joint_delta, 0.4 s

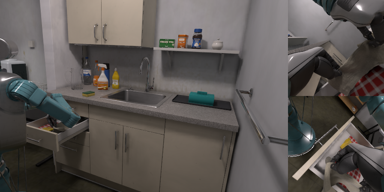R joints 56 20 -61 108 54 -96 -21, 410 -53 123, 0 -39 -92, -2 92 -39, 0, tips 16 41 123, 23 53 126, 5 51 124. L joints 53 6 -36 64 84 -66 -71, 552 -50 128, 1 -44 -90, -2 90 -44, 2, tips 13 -33 125, 18 -49 125, 4 -51 125. Torso joints 196. Base. Camera -475 -1131 706, 90 37 -25, 39 -92 5

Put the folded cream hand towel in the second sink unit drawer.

R487494476471468522489500t501517493i497487494m500497498 L489484514444521509428498t505475491i502514494m500505497 B500500500
